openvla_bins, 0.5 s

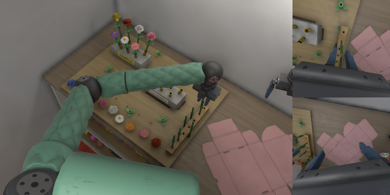R 543 4 1112, 0 56 83, 95 25 -17, 110. L 257 16 1267, 0 56 83, 78 52 -36, 27. Base. Camera 2017, 0 -56 -83

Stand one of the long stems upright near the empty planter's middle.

128 128 128 128 128 128 255 128 128 128 128 128 128 0 128 128 128
